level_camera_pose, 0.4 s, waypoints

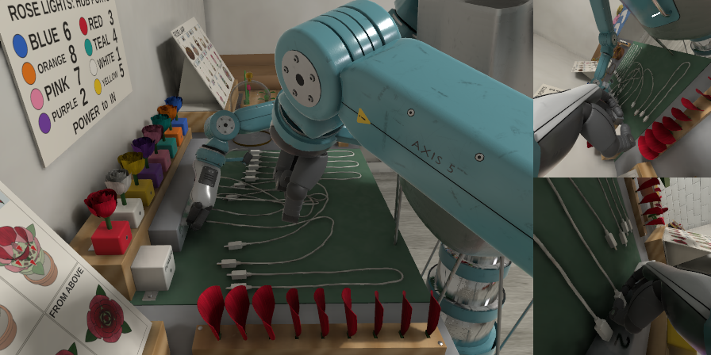R -177 494 706, -45 89 4, 5 7 -100, 2, tips 20 35 107, 19 58 109, 6 45 63. L 16 252 387, -25 97 0, -1 0 -100, 8, tips 17 -30 106, 18 -63 108, 6 -44 74. Base. Camera 512, -1 48 88, 100 3 0
R456623426455589504505507400002t500500500i500500500m500500500 L504563347475597500499500400008t500500500i500500500m500500500 B500500500

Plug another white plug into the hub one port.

R457623427455589504505507400008t501495500i499505500 L504563347475597500499500400009t500501500i499500500
